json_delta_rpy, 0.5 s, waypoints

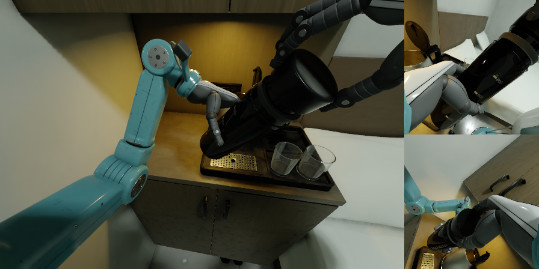R 375 -86 362, 37 44 -82, 31 77 55, 68, tips 13 5 124, 22 88 125, 4 88 125. L 426 -18 221, -66 -43 -62, -64 75 17, 70, tips 9 -6 124, 21 -90 126, 4 -92 125. Camera 164 13 430, 77 12 -63, 16 -99 0

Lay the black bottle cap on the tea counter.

{"right": {"position": {"x": -35.5, "y": -12.2, "z": 26.2}, "rotation": {"roll": -2.3, "pitch": 2.9, "yaw": -1.1}, "grip": 0.55, "thumb": {"thumb_x": 5.0, "thumb_y": 42.0, "thumb_z": -8.0}, "index": {"index_x": -2.1, "index_y": -29.0, "index_z": -4.0}, "middle": {"middle_x": 0.4, "middle_y": -15.2, "middle_z": -3.1}}, "left": {"position": {"x": 8.1, "y": 4.0, "z": 3.2}, "rotation": {"roll": -1.1, "pitch": 0.5, "yaw": 1.8}, "grip": 0.58, "thumb": {"thumb_x": 8.0, "thumb_y": -42.1, "thumb_z": -7.7}, "index": {"index_x": -0.6, "index_y": 22.8, "index_z": -0.5}, "middle": {"middle_x": 0.1, "middle_y": 14.5, "middle_z": -1.6}}}
